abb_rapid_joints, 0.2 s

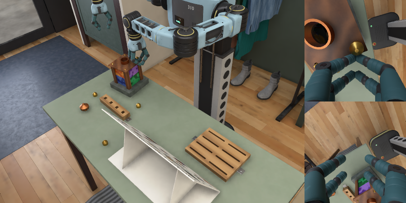R joints 89 97 -70 120 -80 106 55, 344 -414 250, 0 0 -100, -87 50 0, 34, tips 18 -25 132, 19 26 131, -19 25 131, -19 -25 131. L joints 91 0 -89 93 -89 92 -103, 362 -93 164, 0 2 -100, -96 27 1, 0, tips 18 7 128, 19 -5 127, -19 -6 128, -19 6 128. Torso joints 726. Base. Camera 988 817 895, -44 -59 -67, -75 66 -10
T_ROB_R: MoveAbsJ [89.0,96.7,-70.4,120.2,-80.4,105.9,54.9], vmax, fine, tool0;
T_ROB_R: g_MoveTo 34.2;
T_ROB_R: Set_thumb [18.5,-24.8,131.5];
T_ROB_R: Set_index [18.6,25.5,131.3];
T_ROB_R: Set_middle [-18.6,25.0,131.3];
T_ROB_R: Set_ring [-18.6,-24.9,131.2];
T_ROB_L: MoveAbsJ [91.3,0.1,-89.1,92.5,-88.7,91.8,-103.2], vmax, fine, tool0;
T_ROB_L: g_MoveTo 0.0;
T_ROB_L: Set_thumb [18.4,7.2,128.0];
T_ROB_L: Set_index [18.6,-5.1,127.3];
T_ROB_L: Set_middle [-18.6,-6.1,127.5];
T_ROB_L: Set_ring [-18.6,6.0,127.5];
Set_torso [725.6];
Set_base [0.0,0.0,0.0];

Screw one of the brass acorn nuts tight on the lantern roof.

T_ROB_R: MoveAbsJ [89.1,96.8,-70.4,120.5,-80.3,106.0,55.0], vmax, fine, tool0;
T_ROB_R: g_MoveTo 33.9;
T_ROB_R: Set_index [18.6,25.5,131.4];
T_ROB_R: Set_middle [-18.6,25.5,131.2];
T_ROB_R: Set_ring [-18.6,-25.2,131.2];
T_ROB_L: MoveAbsJ [91.3,-0.9,-89.1,90.4,-89.5,91.3,-138.0], vmax, fine, tool0;
T_ROB_L: g_MoveTo 13.4;
T_ROB_L: Set_thumb [18.5,14.1,131.0];
T_ROB_L: Set_index [18.6,-15.6,131.4];
T_ROB_L: Set_middle [-18.6,-13.8,131.3];
T_ROB_L: Set_ring [-18.6,14.8,131.3];
Set_base [0.1,-0.3,0.0];
